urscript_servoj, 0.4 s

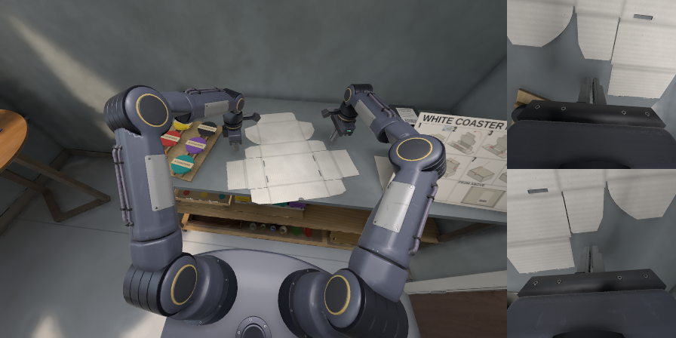R joints 15 63 34 42 -50 79 -95, 677 -272 42, 8 2 -100, 96 25 9, 4. L joints -4 48 9 75 -30 64 -51, 570 146 42, 0 0 -100, -97 -25 0, 4. Torso joints 412. Base. Head 7 54. Camera 46 8 635, 58 7 -81, 12 -99 0
servoj([0.2667, 1.0962, 0.5902, 0.7398, -0.8688, 1.3726, -1.6548]) # right
rq_move(246) # right
servoj([-0.0621, 0.8391, 0.1647, 1.3043, -0.5240, 1.1256, -0.8852]) # left
rq_move(245) # left
set_torso([0.412])
set_base([0.000, 0.000, 0.0000])
set_head([0.1205, 0.9490])

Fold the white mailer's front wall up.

servoj([0.2729, 1.1057, 0.5844, 0.7561, -0.8712, 1.3487, -1.6465]) # right
rq_move(239) # right
servoj([-0.0565, 0.8534, 0.1595, 1.3156, -0.5300, 1.0993, -0.8808]) # left
rq_move(238) # left
set_base([0.000, 0.000, 0.0001])
set_head([0.1230, 0.9489])
